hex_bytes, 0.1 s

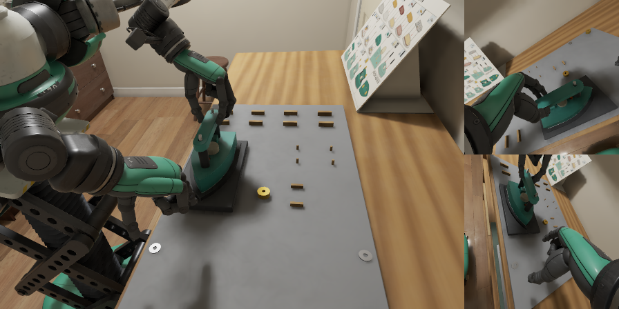R -135 346 320, -1 100 0, 79 0 62, 58, tips 15 -2 124, 15 98 126, 6 44 74, -10 40 66, -21 39 59. L -71 315 555, 0 99 -17, -98 3 18, 25, tips 15 -25 125, 23 -65 126, 6 -65 125, -10 -43 56, -22 -42 51. Base. Camera 442, -5 60 80, 100 9 0

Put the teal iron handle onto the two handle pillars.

8177E68117F77F47CE8D08008317B28007CB7CC8008008008008008008008008008047FC7BF7FD80080CB8E80280D8028017F3802800800800800800800800800800800800800
